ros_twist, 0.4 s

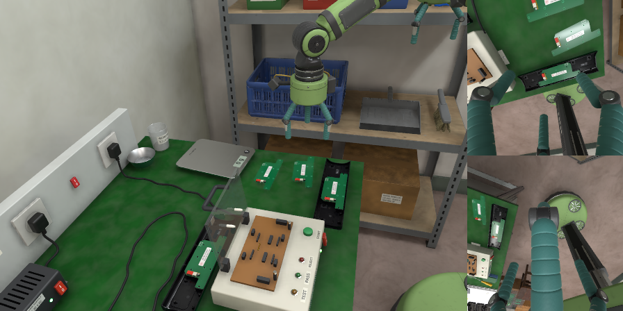R 412 25 358, 0 0 -100, 0 -100 0, 102. L 465 389 204, 0 0 -100, 71 -71 0, 90. Camera -75 938 674, 70 -43 -57, -57 -82 -8

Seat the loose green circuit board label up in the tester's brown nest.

right_twist: {linear: {x: 0.000, y: 0.000, z: 0.000}, angular: {x: 0.00, y: 0.00, z: 0.00}}
right_gripper: {position: 0.102}
left_twist: {linear: {x: 0.074, y: -0.055, z: -0.076}, angular: {x: -0.02, y: -0.01, z: -1.27}}
left_gripper: {position: 0.090}
